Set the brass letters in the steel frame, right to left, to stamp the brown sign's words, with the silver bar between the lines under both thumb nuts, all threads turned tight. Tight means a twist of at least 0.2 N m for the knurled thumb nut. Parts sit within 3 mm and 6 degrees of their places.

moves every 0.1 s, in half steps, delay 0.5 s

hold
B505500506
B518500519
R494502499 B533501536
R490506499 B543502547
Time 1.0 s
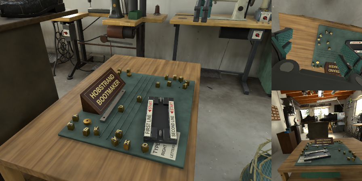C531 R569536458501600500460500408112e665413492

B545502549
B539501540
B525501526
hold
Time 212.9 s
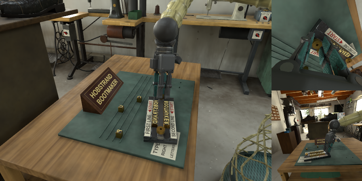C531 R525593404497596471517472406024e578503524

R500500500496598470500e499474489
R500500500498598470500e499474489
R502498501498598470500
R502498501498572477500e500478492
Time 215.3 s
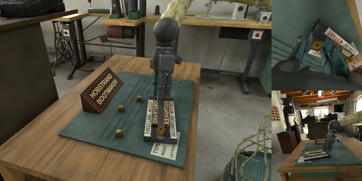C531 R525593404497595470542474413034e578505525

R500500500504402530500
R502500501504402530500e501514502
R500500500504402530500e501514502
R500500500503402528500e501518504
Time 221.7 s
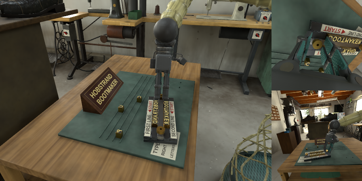C531 R525594404497596471503471404034e578503524

R500500500504398532500
R502500499504400530500e501516504
R501500498504400530500
R500500500504398530500e501512502
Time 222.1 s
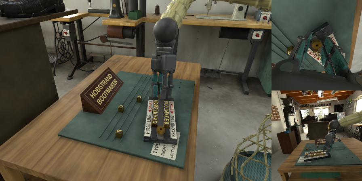C531 R525594404497596471572481433034e578508525

R500500500504400530500e501512502
R502500501504400532500e503514505
R500498500502400532500e501510502
R501500498504398530500e499516502
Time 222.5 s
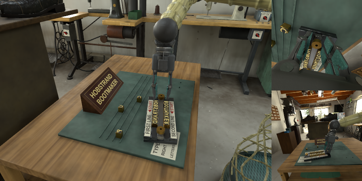C531 R525594404497596471600503502034e578511526

R501500498504400530500
R501500498504400530500e501508502
R502500501504398530500
R500500500504398530500e501510502
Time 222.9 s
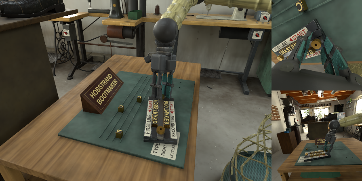C531 R525593404497596471575521562034e579513526

R498498499502402530500e501512504
R501500498502404530500e501514502
R500500500502424523500
R502502501501462511500
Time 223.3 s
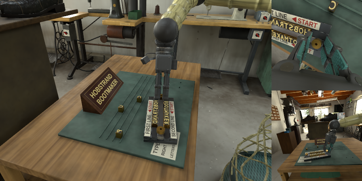C531 R525594404497596471497529596034e579515527

R498496499501512496487e498498499
R501502498499562481500
R500502500497590474500e501494502
R500502500496598470500
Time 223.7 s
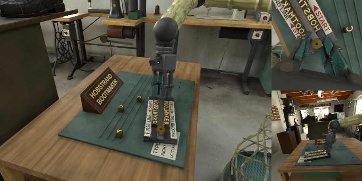C531 R525594404497596471429519568034e579518527

R500502500496600468500e499496498
R500502500496600470500
R500502500496602470500e501490498
R500502500496602470500e500496500
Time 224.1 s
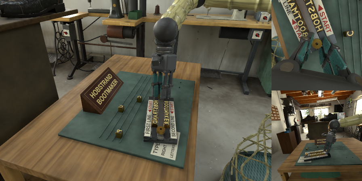C531 R525593404497596471446523581024e579516527

R500502500496600468500
R500502500496598468500e499488498
R500504500498598470500e499494498
R502502501498600470500
